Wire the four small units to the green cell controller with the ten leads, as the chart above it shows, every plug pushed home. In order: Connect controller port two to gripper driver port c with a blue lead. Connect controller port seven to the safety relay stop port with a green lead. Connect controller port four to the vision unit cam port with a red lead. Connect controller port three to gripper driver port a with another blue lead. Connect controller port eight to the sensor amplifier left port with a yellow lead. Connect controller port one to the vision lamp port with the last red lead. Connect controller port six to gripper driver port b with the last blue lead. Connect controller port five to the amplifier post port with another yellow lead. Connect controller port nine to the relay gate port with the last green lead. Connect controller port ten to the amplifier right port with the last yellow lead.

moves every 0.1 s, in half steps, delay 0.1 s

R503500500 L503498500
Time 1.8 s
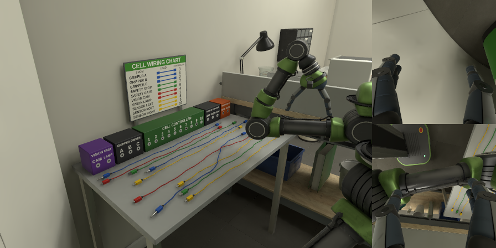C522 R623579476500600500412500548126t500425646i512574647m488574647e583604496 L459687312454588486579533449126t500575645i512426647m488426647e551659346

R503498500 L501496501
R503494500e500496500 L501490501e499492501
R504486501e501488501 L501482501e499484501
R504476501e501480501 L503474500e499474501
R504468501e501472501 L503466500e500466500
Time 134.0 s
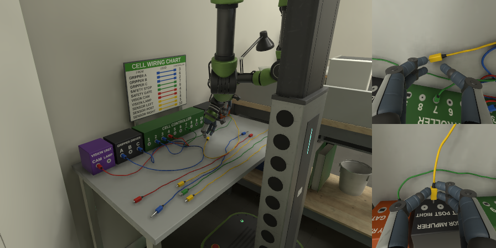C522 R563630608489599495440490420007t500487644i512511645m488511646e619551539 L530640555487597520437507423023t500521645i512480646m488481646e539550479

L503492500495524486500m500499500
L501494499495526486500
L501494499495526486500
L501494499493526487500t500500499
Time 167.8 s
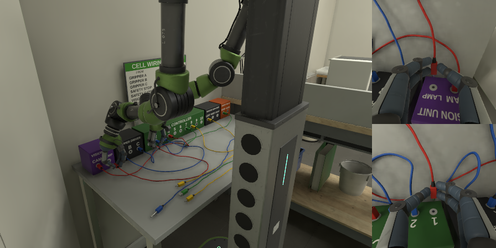C522 R465637513490599494437489423008t500486645i512512646m488511646e539545498 L426637472504599511427511433009t500514645i512488647m488488647e493551419

hold
hold
hold
hold
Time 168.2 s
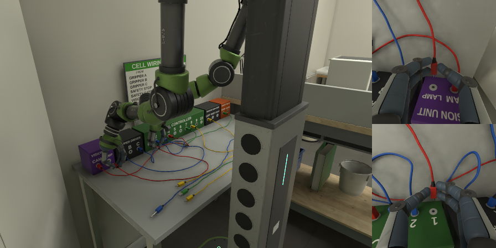C522 R465637513490599494437489423008t500486645i512512646m488511646e539545498 L426637472504599511427511433009t500514645i512488647m488488646e493551419

L501498499
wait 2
R497498506501502501500 L496498504
R491498511 L491498511
R484498518501504501500 L484498518500502500500
R481500521 L483498519
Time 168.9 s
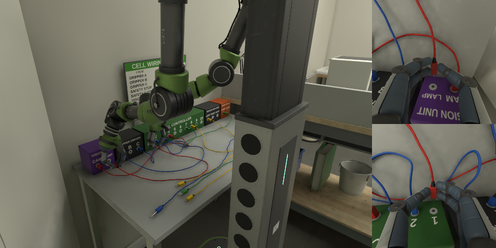C522 R465637513490599495437490423008t500486645i512512646m488511646e538545498 L425637472504599511427511433009t500514645i512488647m488488646e492551419

R478498521501504501500 L480498519
R483500519 L480498519
R483498517 L483498517
R486498517500502500500 L484496518
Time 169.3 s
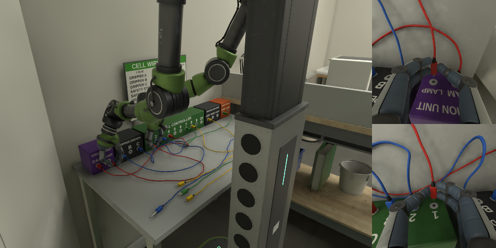C522 R461637517489599495435490424008t500486645i512512646m488511646e534543499 L422637475505599511426511433009t500514645i512488647m488488646e489551422

R486498517 L487498515
R484498518 L486498517
R486498517 L484498515
R484498515t500507498i500493497m500494498 L484498515t500495498i500504498
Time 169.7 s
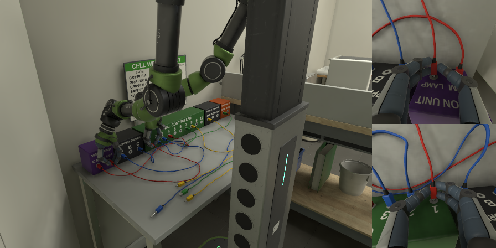C522 R459637519490599495435490425008t500486645i512512646m488511646e530542500 L419637478505599511426511433009t500514645i512488647m488488646e486550425

R481498518t500512495i500489495m500490496 L481498518t500492497i500507497m500505499
R480498519t500516493i500486494m500486494 L483498519t500487494i500511495m500509497
Rt500518491i500485493m500485493 Lt500484493i500513495m500512496
Rt500518492 L490498513m500512495
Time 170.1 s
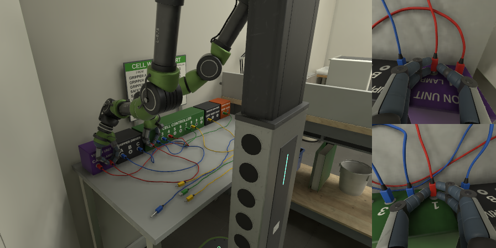C522 R457637521490599495435490425007t500486644i512511645m488511646e527540501 L417637480505599510426511433008t500513645i512488646m488488647e484550428

Rt500519491i500486494m500484493 Lt500485493i500514494m500513495
hold
L491498511
hold
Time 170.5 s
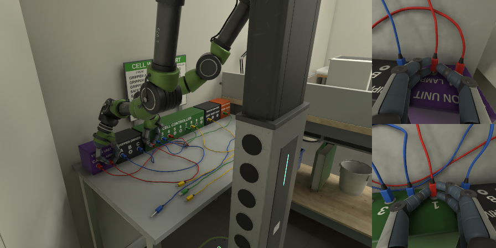C522 R457637521490599495435490425007t500487644i512511645m488511646e526539501 L417637480505599510426511433007t500512644i512488646m488488647e483550429

hold
R496498504t500510496i500492497m500492497 L498498504t500492497i500507498m500507498
R501498499500500500500t500501500i500499500m500499500 L501498499500500500500t500501500i500501500m500501500
R503498497t500499500i500501500m500501500 L503498497t500501500i500499500m500499500
Rt500497500i500503500m500503500 Lt500502500i500497500m500497500
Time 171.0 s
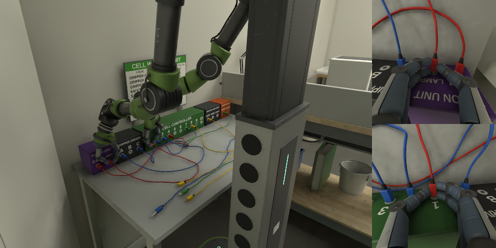C522 R457637521490599495435490425008t500486644i512512646m488511647e527540501 L417637480505599510426511433009t500513645i512487647m488487647e484550428

Lt500502500i500497500m500496500
Lt500502500
Rt500500499
Rt500502500 Lm500497500
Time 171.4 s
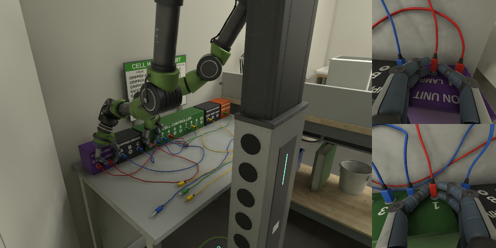C522 R457637521491599495435490425013t500483644i512514646m488513646e527540501 L417637480505599510426511433014t500516645i512485647m488485647e484550428

Rm500502500 L503498500m500497500
hold
R504500496501498501500 L507500496500502500500
R507500493501496501500 L511502495501504501500
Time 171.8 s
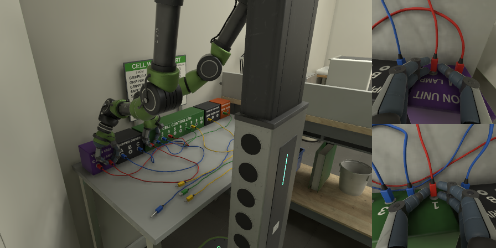C522 R457637521491599495435490425013t500484645i512515646m488514646e527540501 L417636480505599510426511433016t500517645i512484647m488483646e484550427

R510502490500494503500 L514504492
R512504489500494503500t500501499 L514504492501506501500i500499500
Rm500499500 L511502495t500501500
R506500494500496500500
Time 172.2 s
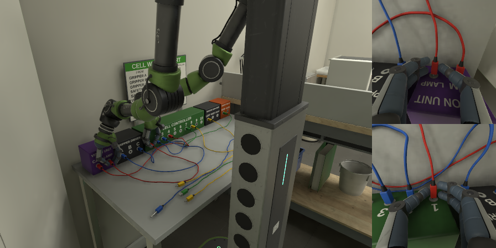C522 R458637520490599495437490423013t500484644i512515646m488515646e530541500 L419637479505599511425511435016t500517645i512484647m488482647e486550426

R504498499500498500500
Rt500497501i500498501m500497500 Lt500497501i500505500m500504500
Ri500497501m500496501 Lm500505500
Rm500496500 Lt500496500i500506500m500505500
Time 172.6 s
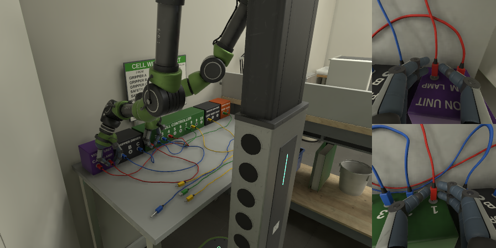C522 R458637519489599495438490422012t500484644i512514646m488513646e531542500 L419637478505599511424511436017t500517645i512484647m488483647e486550425

R503500500i500499500m500499500 Lt500499500m500505500
Rt500506498i500496498m500496498 Lt500496498i500503499m500502499
Rt500514494i500490495m500490495 Lt500491496i500506497m500505497
Rt500521490i500485493m500484492 L501498499t500488495i500508496m500507497
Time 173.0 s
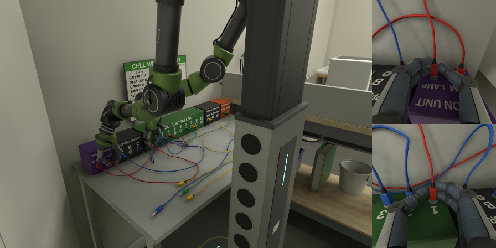C522 R458637519489599495438490422011t500483645i512512646m488511647e531542500 L419637478505599511424511436009t500515646i512489647m488488647e487550425

Rt500519491i500485493m500483492
Rt500519491 Lt500489496i500508497
R499498504 L499498504m500507497
R494498508 L494498508
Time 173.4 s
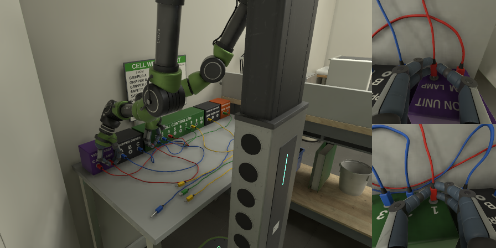C522 R458638519489599495438489422005t500487643i512509645m488510646e531542500 L419637478505599511424511436007t500513645i512489646m488488646e487550425

R488498511 L490498513
R484496515 L486496517t500488495i500510496m500509497
R481496518 L483496519t500487494i500511495m500510496
R480496519 L480496522t500485494i500512495m500511496
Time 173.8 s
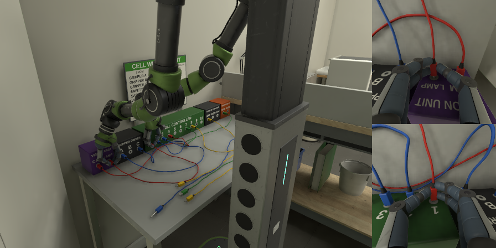C522 R458638520490599495438490422005t500487643i512509645m488510646e529541500 L419638478505599510424511436006t500512645i512489646m488488646e485550426

R483498517 L481496521
Lt500486494
hold
hold
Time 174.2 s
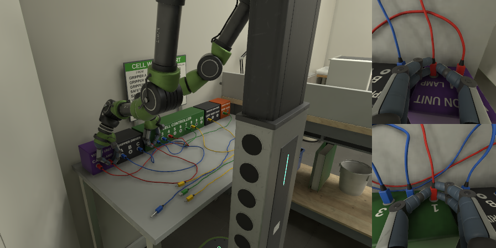C522 R458638520491599494438490422005t500487643i512509645m488510646e527540501 L418637479506599510424511436006t500511645i512489646m488488646e484550428

hold
L496498507501500501500t500488495i500511496m500510496
L501498499500500500500t500495498i500504498m500504498
L503498497t500504500i500497500m500497500
L503500497t500507501i500494500m500495500
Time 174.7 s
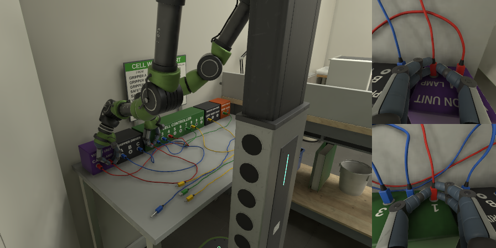C522 R458638520491599494438490422005t500487643i512510645m488510646e527540501 L418637479506599510424511436007t500512645i512488647m488488646e484550428

Lt500507501i500494500m500495500
hold
Lt500502500i500498500m500499500
hold
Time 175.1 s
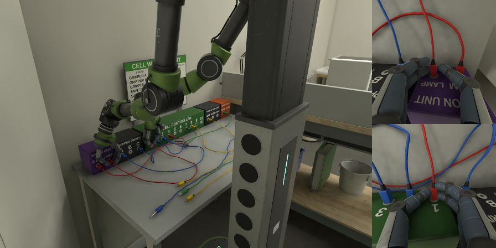C522 R458638520491599494438490422005t500488643i512510645m488511646e527540501 L418637479506599510424511436019t500519646i512483646m488482646e485550427

L501500504501500501500
Lt500496500i500504500m500504500
Lt500495500i500505500
L501500504m500504500
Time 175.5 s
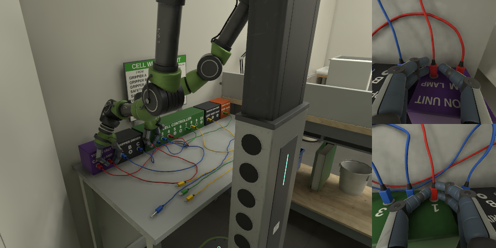C522 R458638520491599494438490422005t500488643i512510645m488511646e527540501 L419637479505599511424511436016t500517645i512484647m488484646e485550426

Lt500495500i500505500m500504500
Lt500496500i500504500m500504500
Lt500498499i500501499m500501499
Lt500492496i500505497m500505497
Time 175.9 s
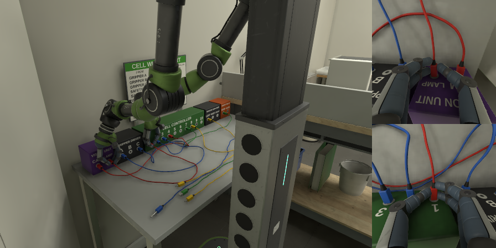C522 R458638520491599494438490422005t500488643i512510645m488511646e527540501 L419637479505599511424511436009t500514646i512488647m488487647e485550426

L500502503t500487493i500509496m500509496
Lt500486493i500510496m500511496
L496500507t500483492i500512495m500513495
L490500513t500483492i500513495m500514495
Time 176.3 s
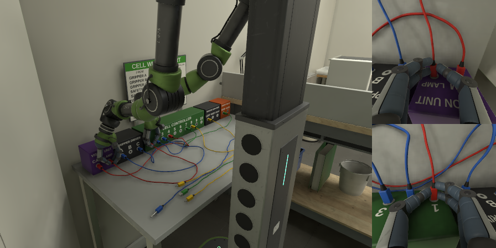C522 R458638520491599494438490422005t500488643i512510645m488511646e527540501 L419637479505599511424511436006t500512644i512489645m488488646e485550426

L486500517
L483500519
L483500519
L483498519
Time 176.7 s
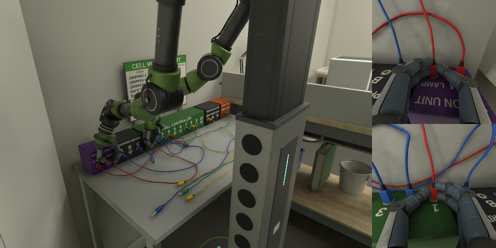C522 R458637520491599494439490422005t500488643i512510645m488511646e527540501 L418637479506599510424511436005t500512644i512490645m488488646e484550428

hold
hold
hold
L494498508501500501500t500486494i500510496m500512495
L501498499500500500500t500494497i500504498m500505497
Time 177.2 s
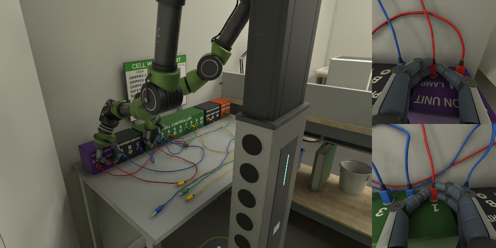C522 R458637520491599494438490422005t500488643i512510645m488511646e527540501 L418637479506599510424511436005t500511644i512490645m488488646e484550428

L504498496t500504501i500496501m500497500
Lt500507501i500493501m500495500
Lt500507501i500493501m500495500
Lt500505501
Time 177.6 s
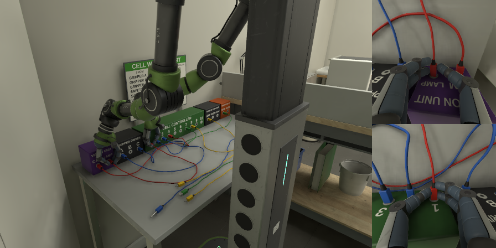C522 R458638521491599494438490422005t500488642i512510645m488511646e527540501 L418637479506599510424511436014t500516645i512485646m488485646e485550427

Lt500502500i500498500
hold
L499502504501500501500t500499500
L500502506t500496500i500504500m500503500
L500502506501500504500i500505500m500504500
